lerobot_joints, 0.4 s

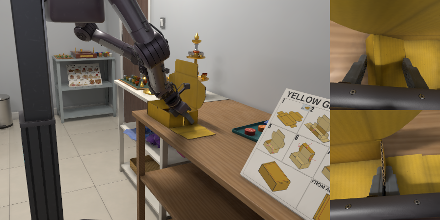R joints 29 15 -84 64 15 -46 72, 527 -29 24, 67 1 -75, 1 -100 0, 2. L joints 21 41 -52 79 -31 -20 81, 511 178 55, 40 -33 -85, -12 -94 31, 60. Torso joints 925. Base. Camera -160 -1137 456, 43 86 -28, 90 -44 2
{"right_j1.pos": 29.5, "right_j2.pos": 14.9, "right_j3.pos": -83.6, "right_j4.pos": 63.8, "right_j5.pos": 15.5, "right_j6.pos": -46.1, "right_j7.pos": 72.0, "right_grip.pos": 2, "left_j1.pos": 21.2, "left_j2.pos": 40.7, "left_j3.pos": -51.9, "left_j4.pos": 78.6, "left_j5.pos": -30.9, "left_j6.pos": -20.2, "left_j7.pos": 81.1, "left_grip.pos": 55, "t1.pos": 925.3, "forward.pos": 0.0, "left.pos": 0.0, "turn_left.pos": 0.0}

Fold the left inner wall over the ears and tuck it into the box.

{"right_j1.pos": 29.4, "right_j2.pos": 14.1, "right_j3.pos": -85.5, "right_j4.pos": 61.7, "right_j5.pos": 17.9, "right_j6.pos": -44.4, "right_j7.pos": 72.0, "right_grip.pos": 0, "left_j1.pos": 19.4, "left_j2.pos": 37.7, "left_j3.pos": -59.0, "left_j4.pos": 80.8, "left_j5.pos": -9.3, "left_j6.pos": -38.1, "left_j7.pos": 72.7, "left_grip.pos": 54, "t1.pos": 924.6, "forward.pos": 0.1, "left.pos": 0.2, "turn_left.pos": 0.0}
